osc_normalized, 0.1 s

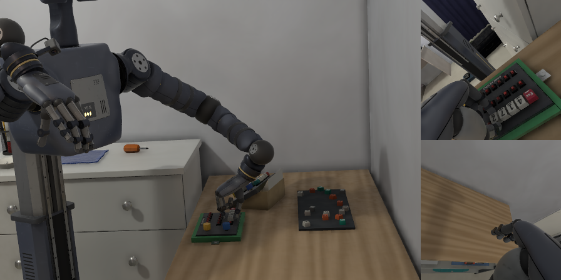R 436 -428 442, 0 0 -100, 100 0 0, 96, tips 15 -12 123, 21 106 124, 4 106 125, -13 107 122, -28 104 102. L 323 329 41, 0 0 -100, 91 42 0, 4, tips 15 -33 125, 16 -61 126, 7 -44 70, -10 -41 62, -22 -40 56. Base. Camera 1296 -1282 675, -53 83 -21, 85 52 -7

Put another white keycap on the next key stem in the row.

[0.000, 0.000, 0.000, 0.000, 0.000, 0.000, -1.00, 0.000, 0.000, 0.000, 0.000, 0.000, 0.000, 0.000, 0.000, 0.000, 0.000, 0.000, 0.000, 0.000, 0.000, 0.000, 0.000, 0.000, 0.000, 0.000, 0.000, 0.000, 1.00, -0.004, 0.017, 0.007, -0.004, -0.016, 0.007, 0.000, 0.000, 0.000, 0.000, 0.000, 0.000, 0.000, 0.000, 0.000, 0.000, 0.000, 0.000]
